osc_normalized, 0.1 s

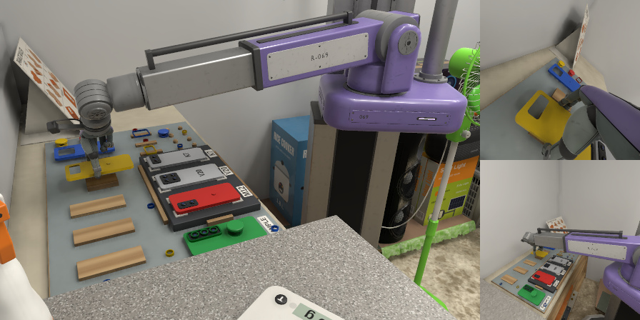R 257 -698 68, 0 0 -100, -87 -50 0, 72, tips 15 4 122, 24 91 122, 7 91 123, -8 28 68, -16 30 58. Base. Camera 1094 -257 526, -89 -8 -45, -9 100 0

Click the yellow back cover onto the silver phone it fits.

[-0.079, 0.117, 0.004, 0.000, 0.000, 0.000, -0.22, 0.000, 0.000, 0.000, 0.000, 0.000, 0.000, 0.000, 0.000, 0.000, 0.000, 0.000, 0.000, 0.000, 0.000, 0.000, 0.000, 0.000, 0.000]
